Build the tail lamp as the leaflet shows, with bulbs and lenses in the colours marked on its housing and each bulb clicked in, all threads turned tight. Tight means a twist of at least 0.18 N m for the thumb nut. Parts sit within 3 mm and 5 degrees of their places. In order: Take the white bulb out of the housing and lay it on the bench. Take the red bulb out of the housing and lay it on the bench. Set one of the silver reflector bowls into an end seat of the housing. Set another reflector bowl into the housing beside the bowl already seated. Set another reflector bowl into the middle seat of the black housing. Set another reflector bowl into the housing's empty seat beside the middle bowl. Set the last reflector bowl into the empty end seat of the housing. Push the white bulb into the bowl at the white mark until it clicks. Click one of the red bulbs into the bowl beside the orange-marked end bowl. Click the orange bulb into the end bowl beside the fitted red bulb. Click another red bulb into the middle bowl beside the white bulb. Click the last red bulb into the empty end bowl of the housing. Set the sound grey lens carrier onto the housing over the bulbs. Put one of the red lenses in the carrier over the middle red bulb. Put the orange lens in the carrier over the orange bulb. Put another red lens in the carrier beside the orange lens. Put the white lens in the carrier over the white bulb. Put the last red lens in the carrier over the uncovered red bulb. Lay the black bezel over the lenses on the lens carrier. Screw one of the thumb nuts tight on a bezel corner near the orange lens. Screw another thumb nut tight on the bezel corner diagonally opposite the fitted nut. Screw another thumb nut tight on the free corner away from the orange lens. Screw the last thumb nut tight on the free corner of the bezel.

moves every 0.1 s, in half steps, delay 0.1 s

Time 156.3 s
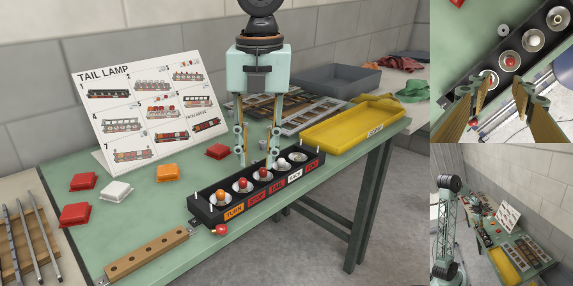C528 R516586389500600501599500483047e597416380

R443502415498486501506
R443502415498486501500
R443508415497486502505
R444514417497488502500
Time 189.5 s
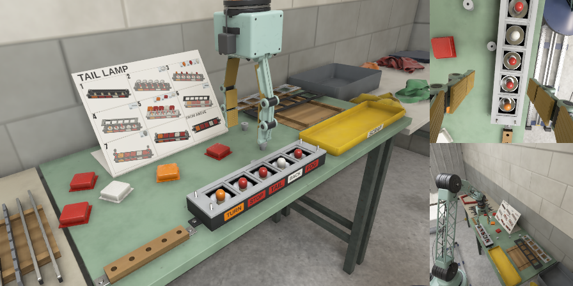C528 R510568403501600500557500418097e603414387

R390494508500514500500
R387500510501514502500
R386502508500514503495
R386502508501514504500
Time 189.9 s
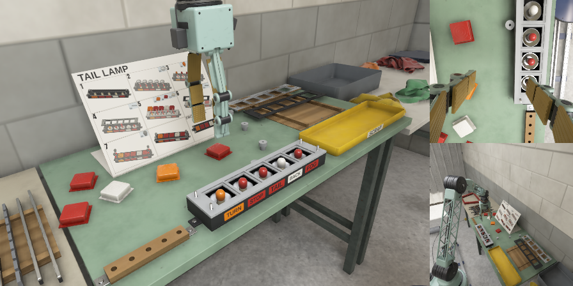C528 R487567404502600500549499413092e586423388

R386504508501514504500
R385504507501514504500
R386504508501514504496
R386504508501514504500
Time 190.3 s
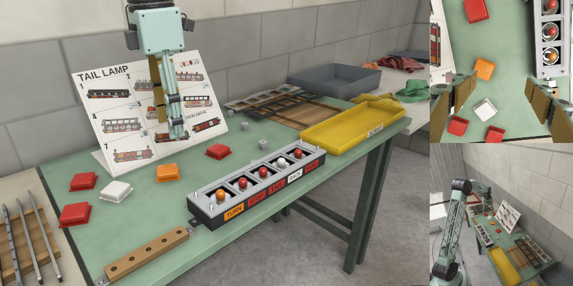C528 R464567406502600500540499408088e569435390

R386502508501514504500
R384504510501514504500
R386504508499514506496
R386506508499514506500
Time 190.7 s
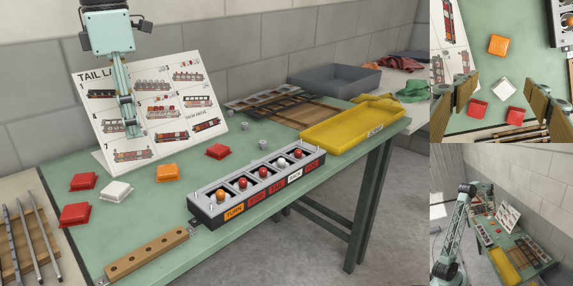C528 R438567407502600500529499404084e552451392

R389510509501514504500
R393518508501514504500
R400530508501512504496
R409552509501510504500
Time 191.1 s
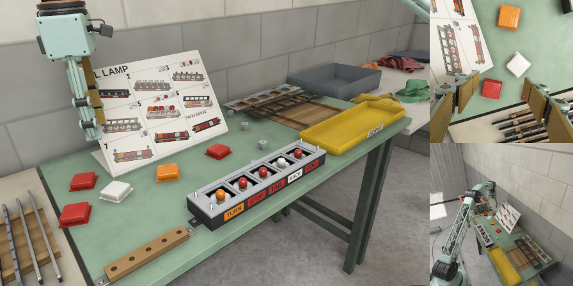C528 R419569409502600500521499402080e534474393

R422576506501510504500
R442596503501508504500
R462600503
R478590501501502504500
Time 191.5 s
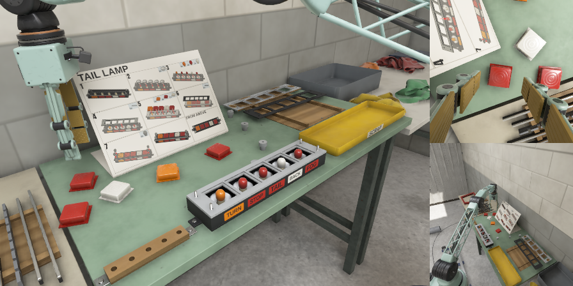C528 R407586409502600500516500401080e523496394

R491568502
R497536500
hold
hold
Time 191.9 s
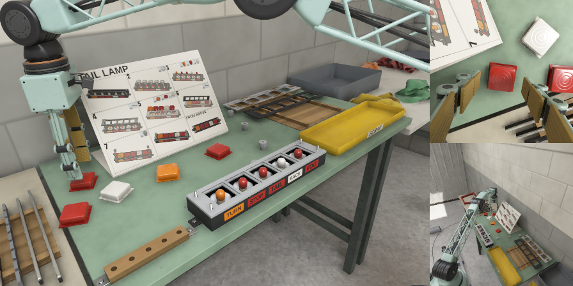C528 R406595409500600500516500401080e522498394

R498500501
R498506501500500500494
R497524500
R496540498
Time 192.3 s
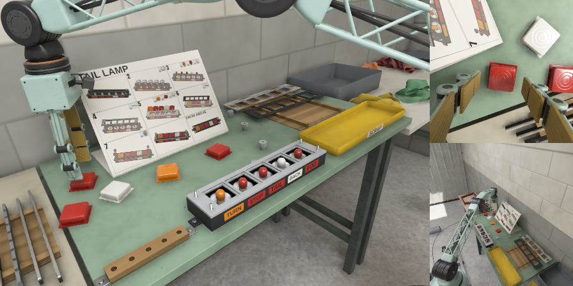C528 R406597410500600500516500401074e522498394

R497544500
R500534500
R500518500
hold
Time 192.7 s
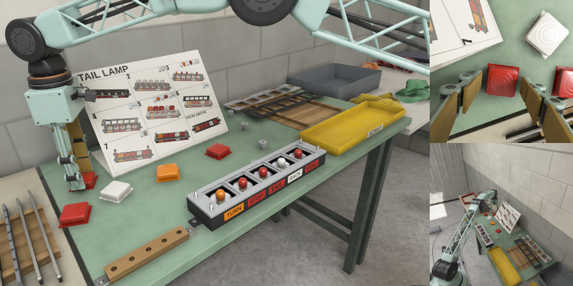C528 R406604409500600500516500401074e521501395

R500500500
R500500500500500500475
hold
hold
